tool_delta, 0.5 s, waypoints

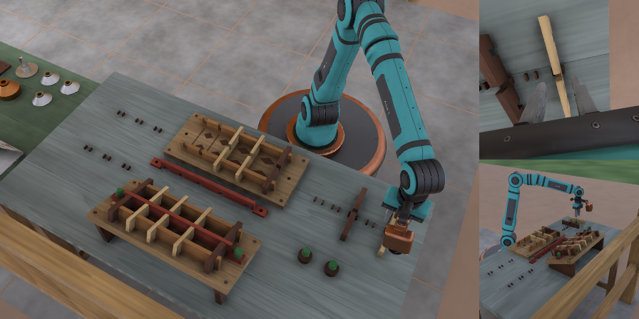R 435 1100 580, 0 100 0, 88 0 -47, 37. Camera 1175, 0 81 59, 100 0 0

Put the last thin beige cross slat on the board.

R500499548
